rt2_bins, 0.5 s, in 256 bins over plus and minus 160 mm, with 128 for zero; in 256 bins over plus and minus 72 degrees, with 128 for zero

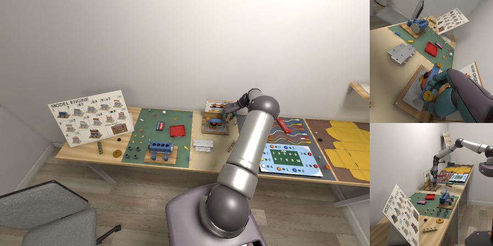R 573 -308 114, 0 0 -100, 32 95 0, 18, tips 14 27 124, 26 62 125, 6 59 125, -9 40 60, -21 40 54. Base. Camera 18 132 879, 61 -16 -78, -25 -97 0

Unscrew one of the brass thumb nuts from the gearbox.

0 128 128 128 128 128 128 188 129 129 128 126 133 128 128 135 128 128 128 131 127 128 130 128 128 128
